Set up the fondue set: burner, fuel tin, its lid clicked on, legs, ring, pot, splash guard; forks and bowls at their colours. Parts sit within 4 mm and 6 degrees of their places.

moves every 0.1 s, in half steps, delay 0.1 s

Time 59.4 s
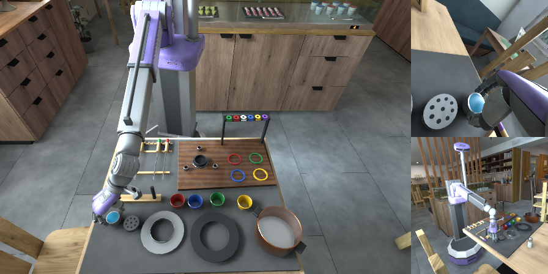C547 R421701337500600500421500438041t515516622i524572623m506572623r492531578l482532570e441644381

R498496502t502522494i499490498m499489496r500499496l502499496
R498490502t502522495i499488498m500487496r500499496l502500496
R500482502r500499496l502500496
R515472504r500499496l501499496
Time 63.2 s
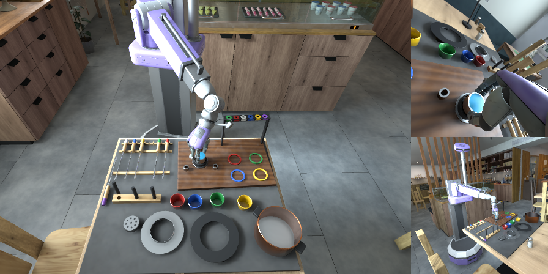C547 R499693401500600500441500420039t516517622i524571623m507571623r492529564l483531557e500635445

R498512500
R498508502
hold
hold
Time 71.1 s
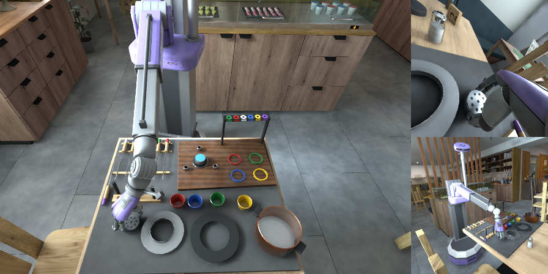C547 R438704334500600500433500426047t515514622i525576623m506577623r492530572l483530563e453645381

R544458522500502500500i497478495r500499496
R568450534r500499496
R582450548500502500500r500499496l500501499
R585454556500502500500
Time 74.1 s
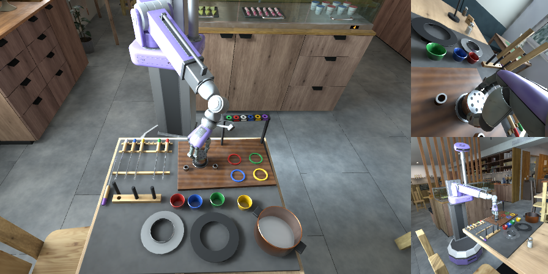C547 R499693401500600499428499431047t515514622i525576623m506577623r492529564l483531557e504634443

R498520500
R498516500
R498514500
R498516502
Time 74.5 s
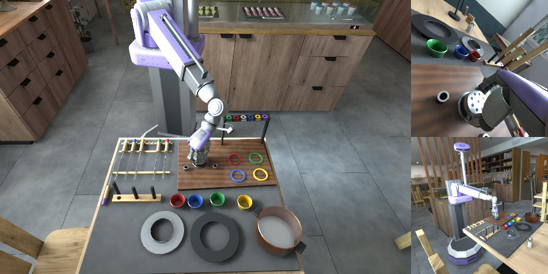C547 R499696401500600499428499431047t515515622i525576623m506577623r492529564l483531557e504637443

R498522502
R498528500
R498528500
hold
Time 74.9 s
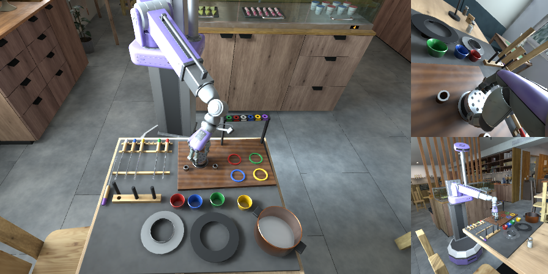C547 R499696401500600498428499431047t515515622i525576623m506577622r492529564l483531557e504638443

hold
R498514500
R498502500
R500496500
R498490500
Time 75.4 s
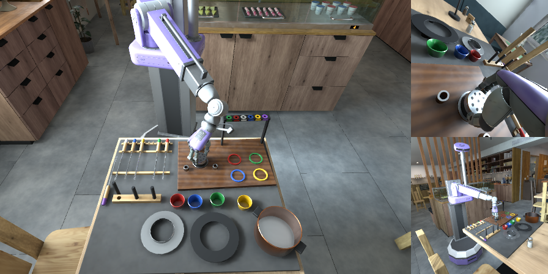C547 R499696401500600499428499431047t515515622i525576623m506577623r492529564l483531557e504637443

R498488500
hold
hold
hold
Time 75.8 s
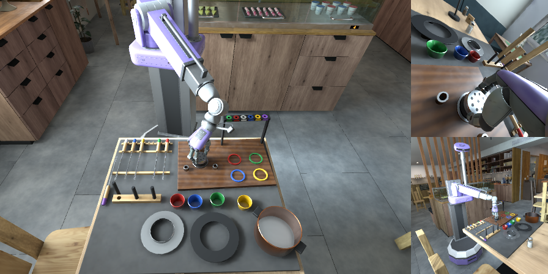C547 R499695401500600499428499431047t515515622i525576623m506577623r492529564l483531557e504636443

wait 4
R498502502
R498504502
hold
R498500500
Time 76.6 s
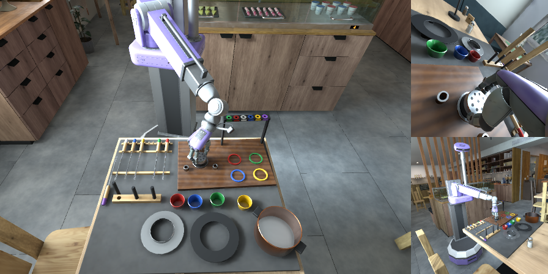C547 R499695401500600499427499431047t515515622i525576623m506577623r492529564l483531557e504637443

hold
hold
hold
Rt502521496i498489499m500489498r500500499
Rt501500500i500501500m500501500r500500501l501500500
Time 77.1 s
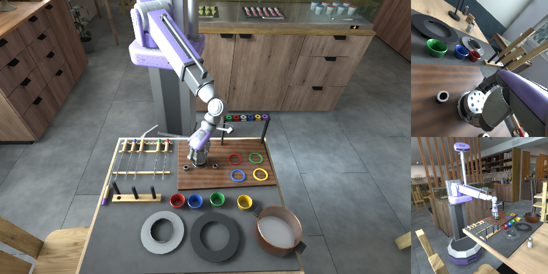C547 R499696401500600499428499431047t515515622i525576623m506578623r492529564l483531557e504637443

Rt500499500r499500500l499500500
Rr500500499l499500500
Rt499500500i500500499m500500499r500500499l501500500
Ri500501500m500501500l501500500
Rt500496499i500504500m500505500r500500501l501500501
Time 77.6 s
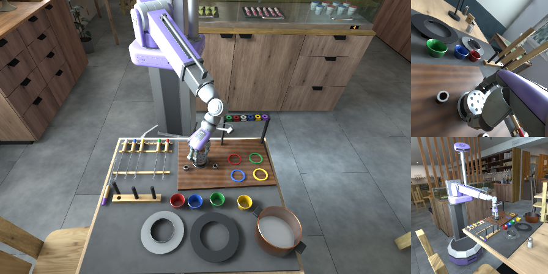C547 R499696401500600499428499431053t515512623i525579623m506580623r492529564l483531556e504637443

Rt500494499i499508500m500509500r500501506l500499505
Rt500493499i499509500m500509500l500500509
Rt500497500i499506500m500505500l500501510
Rt499500500i500502500m500501500r499502507
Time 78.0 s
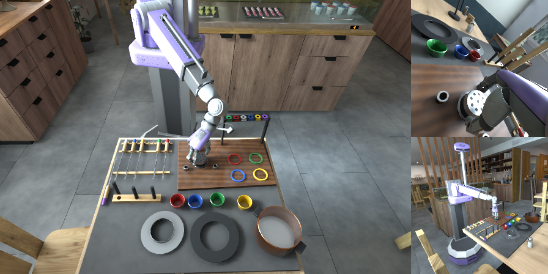C547 R499695401500600499428499431068t515505622i524588623m506589623r492530571l482531564e504637443

Rt500501500m500499500r499502507l500501506
Rt500501500r499501504
Rr500500502
Rr500500501l500501502
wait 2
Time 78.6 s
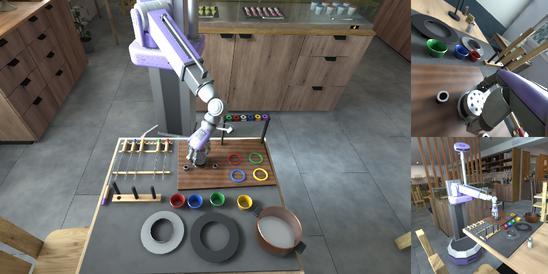C547 R499696401500600499428499431066t515507622i524588623m506588623r491531578l481532570e504637443

R500492500
R500484500
R498472502
R498464502
R498464500
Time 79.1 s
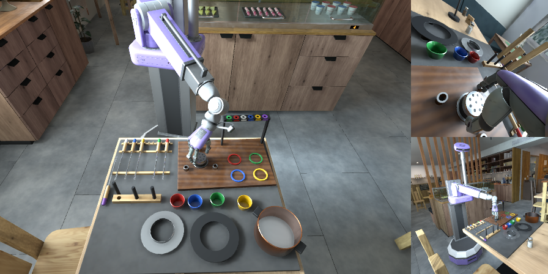C547 R499692401500600499428499431066t515507622i524588623m506588623r491531578l481532570e503633444

R498474500
R498486500
hold
hold
